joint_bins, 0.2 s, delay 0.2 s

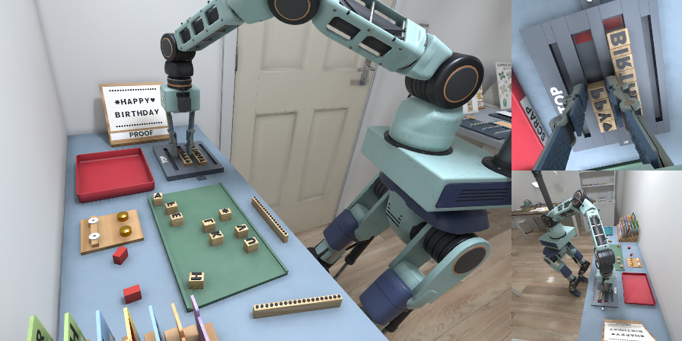R joints 1 65 -47 73 48 63 21, 579 -268 42, 0 1 -100, -96 -29 0, 30. Torso joints 358. Base. Camera 546 547 427, -21 -85 -48, -98 19 9

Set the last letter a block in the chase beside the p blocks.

125 122 127 130 124 131 124 55 128 128 128 128
